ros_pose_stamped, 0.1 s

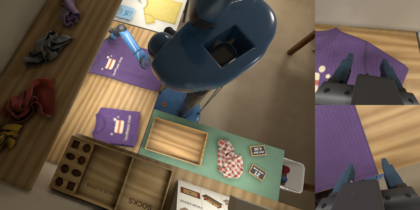R 364 5 110, 17 11 -98, 49 -87 -1, 65. L 701 314 115, 57 35 -75, 51 -86 -1, 65. Base. Camera -325 513 1398, 22 -15 -96, -56 -83 0
right_pose: {position: {x: 0.3636, y: 0.0050, z: 0.1097}, orientation: {x: -0.963, y: -0.250, z: -0.097, w: 0.031}}
right_gripper: {position: 0.0647}
left_pose: {position: {x: 0.7014, y: 0.3140, z: 0.1152}, orientation: {x: -0.902, y: -0.244, z: -0.342, w: 0.100}}
left_gripper: {position: 0.0651}
base: {forward: 0.0000, left: 0.0000, turn_left: 0.000}

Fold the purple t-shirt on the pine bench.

right_pose: {position: {x: 0.3418, y: 0.0166, z: 0.1005}, orientation: {x: -0.958, y: -0.275, z: -0.077, w: 0.028}}
left_pose: {position: {x: 0.7127, y: 0.3448, z: 0.1027}, orientation: {x: -0.894, y: -0.259, z: -0.349, w: 0.108}}
